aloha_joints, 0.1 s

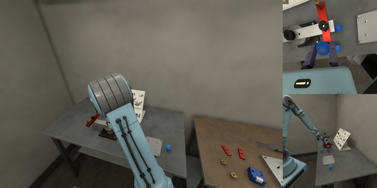R joints -14 26 -23 128 -78 17 -64, 510 -117 173, 35 -43 -83, -82 -58 -4, 34. Torso joints 584. Base. Camera 9 129 747, 68 -54 -50, -62 -79 0
[-0.239, 0.448, -0.402, 2.234, -1.360, 0.289, -1.109, 0.47, 0.584, 0.000, 0.000, 0.000]

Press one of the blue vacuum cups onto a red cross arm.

[-0.210, 0.450, -0.366, 2.224, -1.309, 0.318, -1.186, 0.34, 0.583, 0.000, 0.000, 0.000]
